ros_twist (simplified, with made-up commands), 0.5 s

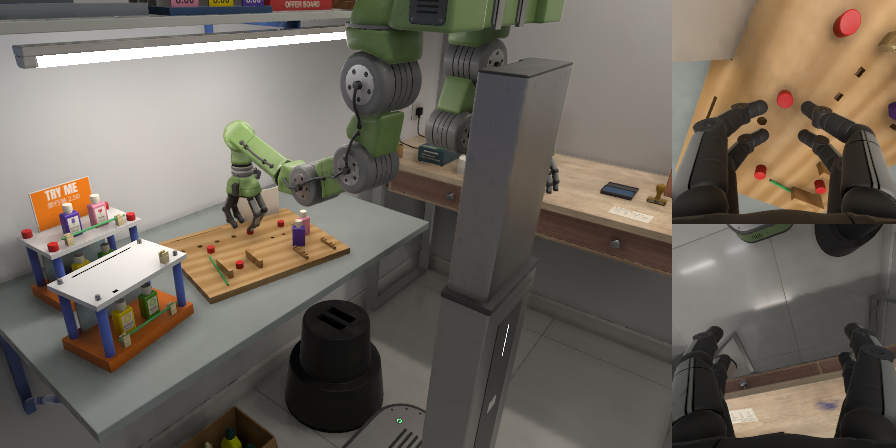R 10 -592 126, 0 0 -100, 97 -24 0, 126, tips 18 -74 147, 18 74 147, -18 74 147, -18 -74 147. L 560 137 61, 0 0 -100, -95 -31 0, 35, tips 18 25 147, 18 -26 146, -18 -25 146, -18 25 146. Base. Camera -438 958 677, 57 -70 -44, -77 -64 2

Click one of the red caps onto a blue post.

right_twist: {linear: {x: 0.000, y: 0.000, z: 0.000}, angular: {x: 0.00, y: 0.00, z: 0.00}}
right_gripper: {position: 0.126}
right_thumb: {thumb_x: 0.000, thumb_y: 0.000, thumb_z: 0.000}
right_index: {index_x: 0.000, index_y: 0.000, index_z: 0.000}
right_middle: {middle_x: 0.000, middle_y: 0.000, middle_z: 0.000}
right_ring: {ring_x: 0.000, ring_y: 0.000, ring_z: 0.000}
left_twist: {linear: {x: -0.002, y: -0.002, z: -0.050}, angular: {x: 0.01, y: 0.00, z: -0.02}}
left_gripper: {position: 0.014}
left_thumb: {thumb_x: 0.000, thumb_y: -0.025, thumb_z: -0.006}
left_index: {index_x: 0.000, index_y: 0.033, index_z: -0.008}
left_middle: {middle_x: 0.000, middle_y: 0.031, middle_z: -0.008}
left_ring: {ring_x: 0.000, ring_y: -0.032, ring_z: -0.008}
cmd_vel: {linear: {x: 0.000, y: 0.000}, angular: {z: 0.000}}
